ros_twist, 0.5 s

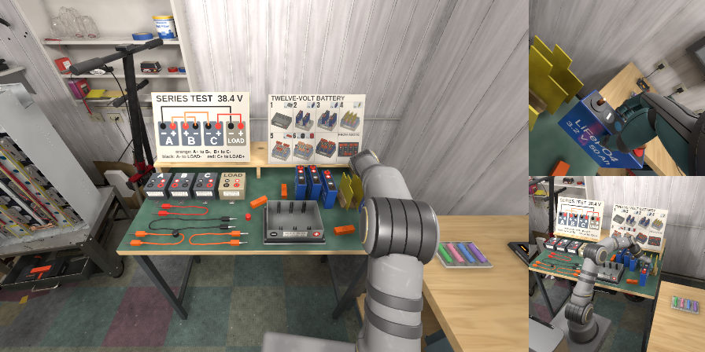R 555 -152 141, 0 0 -100, 12 -99 0, 30, tips 14 17 105, 17 59 105, 3 59 105. Base. Camera 26 168 688, 75 9 -65, 12 -99 0

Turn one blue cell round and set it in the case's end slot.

twist: {linear: {x: -0.008, y: 0.134, z: 0.061}, angular: {x: 0.00, y: 0.00, z: 1.10}}
gripper: {position: 0.015}
thumb: {thumb_x: -0.002, thumb_y: -0.002, thumb_z: 0.000}
index: {index_x: 0.000, index_y: 0.000, index_z: 0.000}
middle: {middle_x: 0.000, middle_y: 0.000, middle_z: 0.000}
cmd_vel: {linear: {x: 0.000, y: 0.000}, angular: {z: 0.000}}
